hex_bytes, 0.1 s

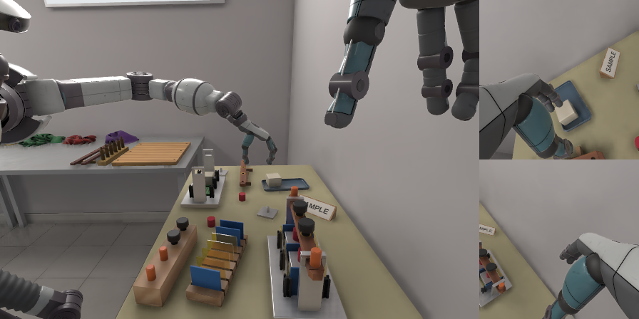R 153 31 247, 0 100 0, 93 0 37, 119, tips 21 -14 152, 30 130 154, 6 130 155. L 70 344 994, -1 100 -1, -100 -1 -8, 72, tips 21 -12 153, 34 -104 155, 9 -104 154. Base. Camera 461, -1 32 95, 100 2 0

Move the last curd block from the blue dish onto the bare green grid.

8008008008008008000008008008008008008008008008007FF73A8627FB8057D5652800800800800800800800800800800800800
